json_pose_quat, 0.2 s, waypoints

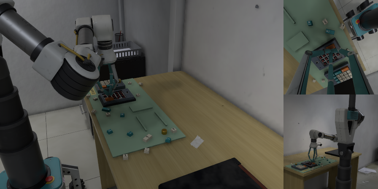R 422 -57 56, 0 -1 -100, -47 88 -1, 0, tips 0 -6 200, 5 3 200, -5 3 200. Base. Camera 222 -960 528, 32 82 -47, 93 -37 -2
{"arm": {"position": [0.422, -0.057, 0.056], "rotation": [0.000, -0.244, 0.970, -0.003], "gripper": 0.000, "thumb": [0.000, -0.006, 0.200], "index": [0.005, 0.003, 0.200], "middle": [-0.005, 0.003, 0.200]}, "base": [0.000, 0.000, 0.000]}

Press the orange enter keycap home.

{"arm": {"position": [0.417, -0.065, 0.049], "rotation": [0.001, -0.244, 0.970, -0.003], "thumb": [0.000, 0.000, 0.198], "index": [-0.003, -0.002, 0.197], "middle": [0.001, 0.000, 0.197]}}
